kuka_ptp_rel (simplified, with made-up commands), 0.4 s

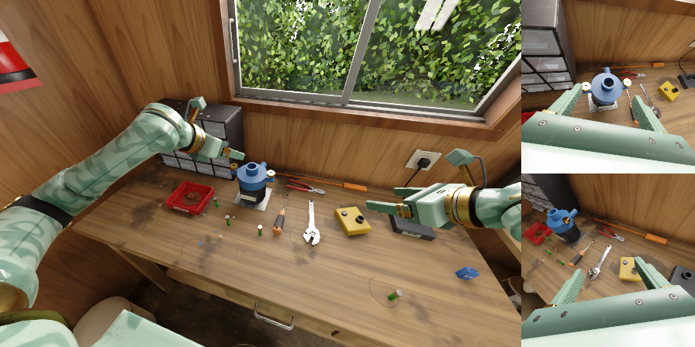R joints 60 65 -55 126 84 -62 -146, 486 -187 251, 56 51 -65, 67 -74 0, 90. L joints 47 56 -30 127 79 -89 -121, 515 245 288, 72 -26 -64, -33 -94 1, 89. Torso joints 392. Base. Head 17 41. Camera 129 25 577, 72 22 -66, 29 -96 0

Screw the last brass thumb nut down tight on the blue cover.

END
